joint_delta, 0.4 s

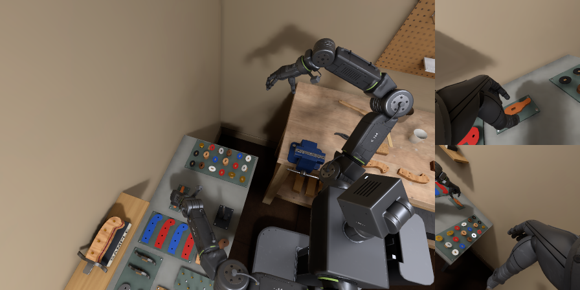R joints 33 137 -12 96 137 -73 -5, 340 -457 446, 0 0 -100, 100 0 0, 81, tips 13 -10 103, 18 89 104, 3 90 105, -11 90 102, -24 88 86. L joints 97 7 -118 64 80 -31 74, 663 -71 80, -2 -39 -92, -100 9 -2, 21, tips 12 -16 104, 12 -63 106, 5 -36 62, -9 -34 55, -18 -33 50. Torso joints 741. Base. Camera 409 237 1122, 14 -50 -86, -97 -25 -1

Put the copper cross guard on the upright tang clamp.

R502500499502499501501500 L432471506398531551428499t500500501i500501500m499500500r500500500l500501500 T501 B500500500
